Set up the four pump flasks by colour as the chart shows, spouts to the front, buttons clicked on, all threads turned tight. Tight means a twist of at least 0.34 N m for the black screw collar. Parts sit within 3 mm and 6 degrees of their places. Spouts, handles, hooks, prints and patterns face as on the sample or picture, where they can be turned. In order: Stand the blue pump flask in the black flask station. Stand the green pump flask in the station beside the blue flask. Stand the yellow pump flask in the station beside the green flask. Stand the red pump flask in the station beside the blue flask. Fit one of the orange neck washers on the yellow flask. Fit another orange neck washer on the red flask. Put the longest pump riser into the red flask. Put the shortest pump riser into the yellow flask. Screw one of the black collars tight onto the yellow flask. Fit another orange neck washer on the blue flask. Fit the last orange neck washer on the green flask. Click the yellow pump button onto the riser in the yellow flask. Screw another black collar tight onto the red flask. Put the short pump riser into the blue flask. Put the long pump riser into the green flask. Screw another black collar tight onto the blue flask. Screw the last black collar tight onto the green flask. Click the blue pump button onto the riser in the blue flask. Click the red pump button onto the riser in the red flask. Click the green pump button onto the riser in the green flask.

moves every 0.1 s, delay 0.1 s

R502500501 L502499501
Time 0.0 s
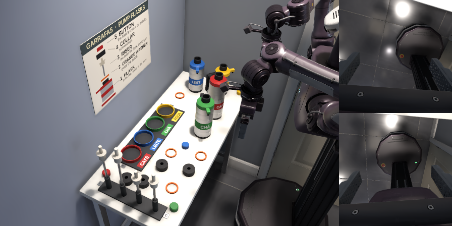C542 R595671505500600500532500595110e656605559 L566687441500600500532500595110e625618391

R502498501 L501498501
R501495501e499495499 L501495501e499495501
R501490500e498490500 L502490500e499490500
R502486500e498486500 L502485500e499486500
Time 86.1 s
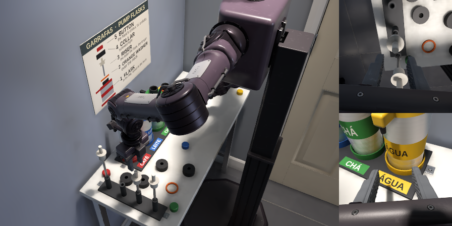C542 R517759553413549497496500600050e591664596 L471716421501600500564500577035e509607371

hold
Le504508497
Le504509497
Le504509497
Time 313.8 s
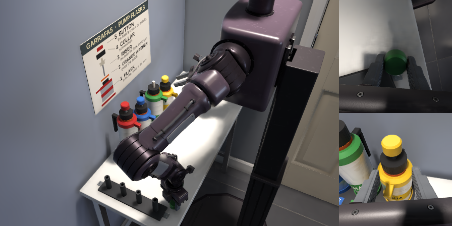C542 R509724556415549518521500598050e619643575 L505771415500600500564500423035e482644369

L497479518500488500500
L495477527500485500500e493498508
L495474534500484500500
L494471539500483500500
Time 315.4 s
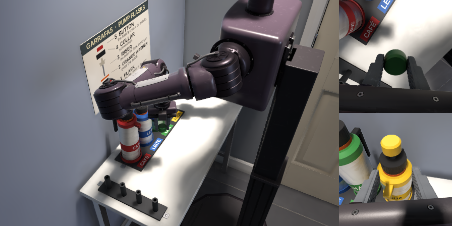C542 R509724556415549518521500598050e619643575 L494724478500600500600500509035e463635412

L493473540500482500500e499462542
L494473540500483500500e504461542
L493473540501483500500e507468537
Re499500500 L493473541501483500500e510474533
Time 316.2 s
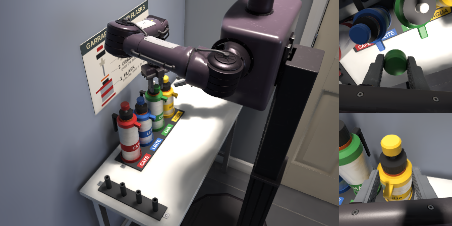C542 R509724556415549518521500598050e619643575 L487701515500600500581500559035e468606446

L493474538500483500500e522488531
L494478532500486500500e523486528
L496484523501490500500e518491521
L498490513501494500500
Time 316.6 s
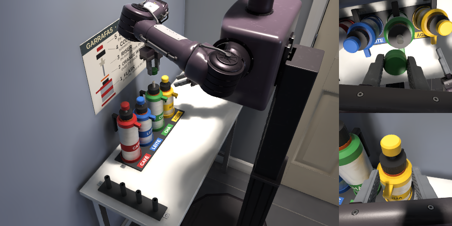C542 R509724556415549518521500598050e619643575 L484691531500600500565500576035e477600459

hold
L500499498
hold
hold
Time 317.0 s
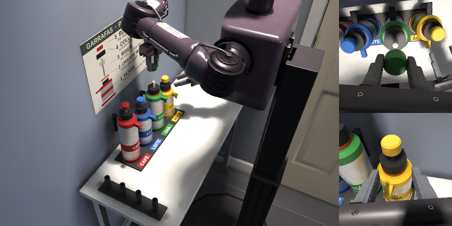C542 R509724556415549518521500598050e619643575 L483689533500600500562500578035e479599461

L500506498
L500515498
L500525498
L500531497
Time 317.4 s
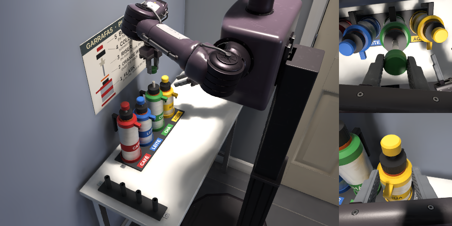C542 R509724556415549518521500598050e619643575 L483694533500600500563500578035e479601462

L501527498
L501520498
L500513498
L501508498
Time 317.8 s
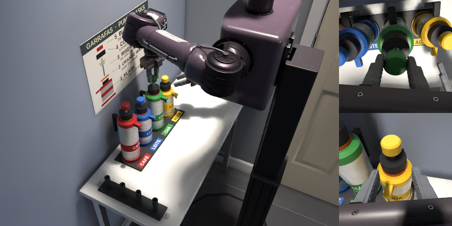C542 R509724556415549518521500598050e619643575 L483705533500600500563500578035e479608463

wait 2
L500499498
hold
L500500498
L500503498
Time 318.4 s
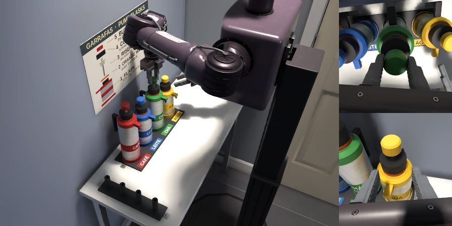C542 R509724556415549518521500598050e619643575 L483707533500600500563500578035e480610463

L501507498
L501509498
L501510498
L501514498
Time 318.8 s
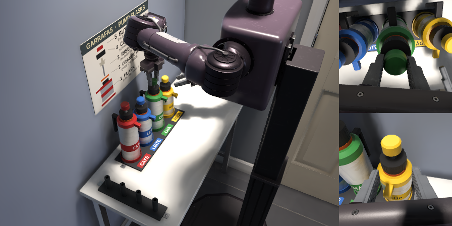C542 R509724556415549518521500598050e619643575 L483708533500600501562499578035e480611464

L501518498499500500500
hold
hold
hold
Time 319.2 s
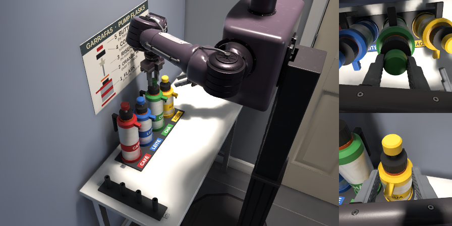C542 R510724556415549518521500598050e619643575 L483709533500600500562500578035e481612465

hold
L501513498
L501508498e499500501
L501503498
L501499497
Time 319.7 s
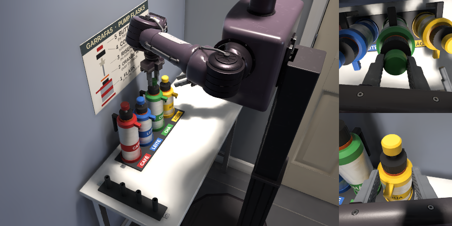C542 R509724556415549518521500598050e619644575 L483709533500600500562500578035e481611465

L501498497
hold
hold
L501498498500500500515
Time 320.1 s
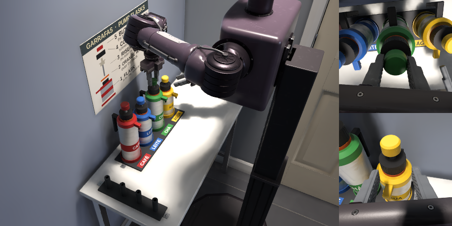C542 R509724557415549518521500598050e619643575 L483709533500600500562500578035e480610464

L501498498500500500500
hold
hold
hold
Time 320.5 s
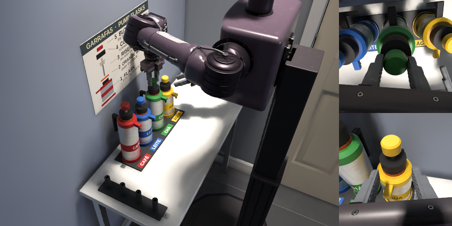C542 R509724556415549518521500598050e619643575 L483708533500600500562500578043e480610464

hold
hold
hold
R507501504500502500500 L500490498
R515502510500506500500 L501480498
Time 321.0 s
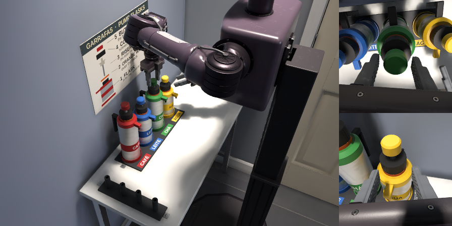C542 R509724557415549518521500598050e619643575 L483708533500600500562500578050e480610464

R525505518501510500500 L505474495500504500500
R533507524501513500500 L510472489500509500500
R537507527500514500500 L516468482500513500500
R535507526500513501500 L521467476500516500500e492475483
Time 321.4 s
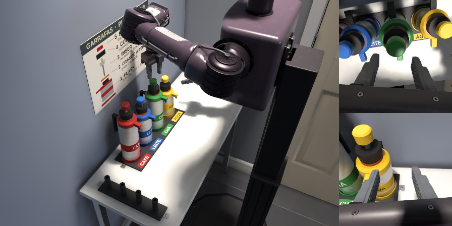C542 R521726566419549532537500593050e622641574 L486696530500600500569500572050e478604461

R527505520500511501500 L519473478500514500500e495478486
R518503513500508500500 L514482484500509500500
R509501507 L508492492500505499500
L502497497
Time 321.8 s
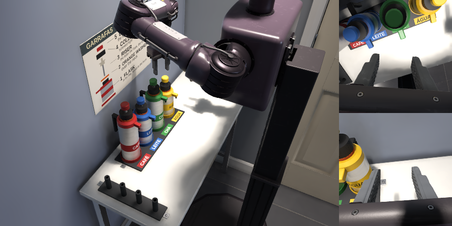C542 R532729574424549543549501587050e624639574 L493686523500600500581500559050e475595454

hold
hold
hold
hold
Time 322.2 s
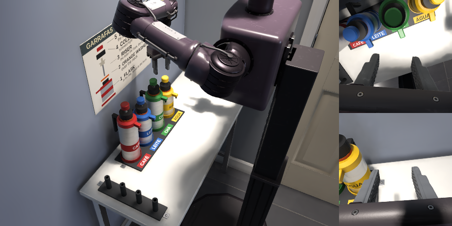C542 R532729575424549543550500587050e624639574 L493686523500600500582500558050e475594454

hold
R500500498
hold
L501500499
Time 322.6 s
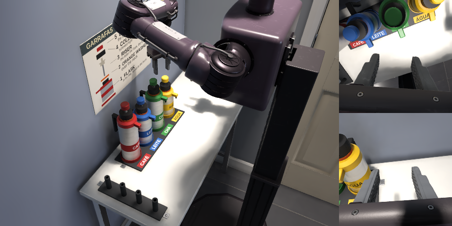C542 R532729575424549543549500587050e624639574 L493686523500600500581500558050e475594454

hold
hold
hold
hold
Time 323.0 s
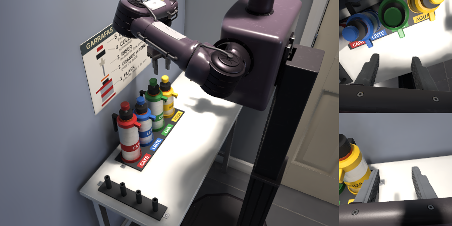C542 R532729575424549543549500587050e624639574 L493686523500600500581500558050e475595454

hold
hold
hold
hold
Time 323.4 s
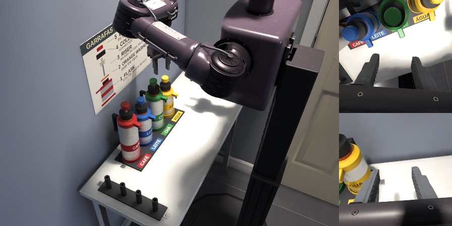C542 R532729575424549543549500587050e624639574 L494686523500600500582500558050e475595454

done
